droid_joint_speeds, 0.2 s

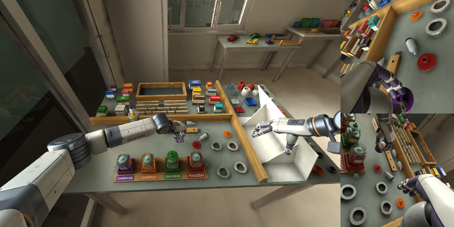R joints 52 101 -66 118 113 -44 -39, 400 -400 243, 0 0 -100, 71 71 0, 96, tips 15 -12 123, 21 106 124, 4 106 125, -13 107 122, -28 104 102. L joints 58 16 -84 80 48 -46 20, 560 -70 59, 0 0 -100, -64 77 0, 9, tips 16 -34 124, 23 -57 125, 6 -60 125, -10 -40 60, -21 -40 54. Torso joints 866. Base. Camera 131 -4 698, 70 -3 -72, -4 -100 0

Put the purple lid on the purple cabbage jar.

[0.00, -0.01, -0.01, -0.02, 0.02, 0.00, -0.03, 0.00, 0.000, 0.000, 0.000, 0.000, 0.000, 0.000, 0.000, 0.000, 0.000, 0.000, 0.000, 0.000, 0.000, 0.000, 0.000, 0.06, 0.62, 0.11, 0.87, 0.03, -0.29, 0.15, 1.00, 0.004, -0.012, -0.004, 0.001, 0.006, -0.002, 0.000, 0.000, 0.000, 0.000, -0.004, -0.008, 0.000, -0.003, -0.006, 0.000, 0.000, 0.000, 0.00]
